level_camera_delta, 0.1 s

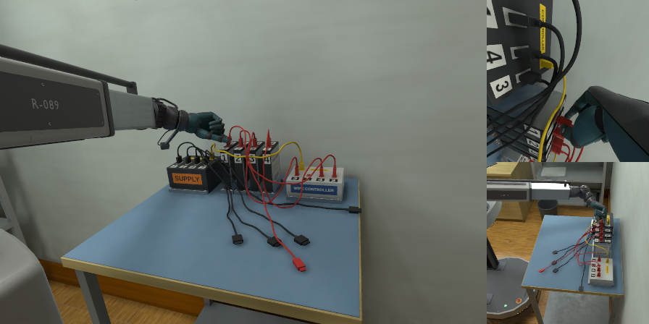R -76 217 896, 84 48 -26, 30 -1 95, 0, tips 13 41 122, 15 66 123, 7 33 71, -8 29 64, -17 31 57. Base. Camera 386, -3 31 95, 100 9 0

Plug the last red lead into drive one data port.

R496501501503499497501t503516493i503482496m500500500r500500499l500500501 B500500500
